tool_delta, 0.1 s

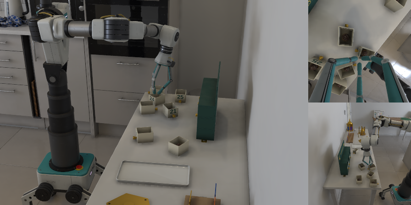R 12 775 1786, -22 97 -10, -97 -22 4, 15, tips 0 -14 200, 12 7 200, -12 7 200. Base. Camera 879, 0 42 91, 100 0 0

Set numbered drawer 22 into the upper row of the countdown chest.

R495503524502504481501t500500500i500500500m501501500
